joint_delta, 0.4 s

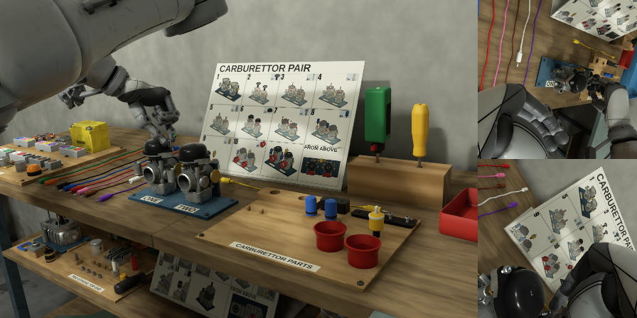R joints 103 14 -84 78 -121 96 -106, 621 95 966, 9 -42 -90, 100 3 8, 0, tips 17 40 134, 17 62 135, 7 47 74, -11 44 66. L joints 52 65 -42 52 -38 112 -128, 576 361 1089, -58 -80 18, -27 39 88, 22, tips 15 -31 134, 25 -69 136, 6 -70 135, -11 -70 131. Torso joints 661. Base. Camera -33 -636 1204, 74 60 -30, 61 -79 -8

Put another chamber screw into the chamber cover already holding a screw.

R488497503503487503503500t501504499i501496499m500500500r500500500 L500500500500500500500501t500500501i500500500r500500500 B500500500
